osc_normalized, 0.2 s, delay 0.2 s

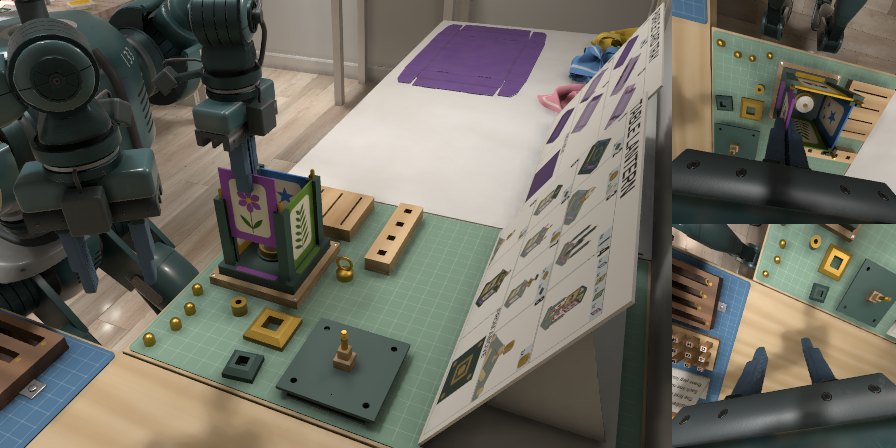R 376 -276 201, 0 0 -100, 82 58 0, 45. L 377 -44 178, 1 0 -100, 1 100 0, 2. Base. Camera 761 -589 563, -35 74 -57, 91 41 -3

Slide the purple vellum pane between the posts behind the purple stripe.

[0.000, 0.000, 0.000, 0.000, 0.000, 0.000, 0.18, -0.001, 0.001, -0.108, 0.000, 0.000, 0.000, 0.93, 0.000, 0.000, 0.000]
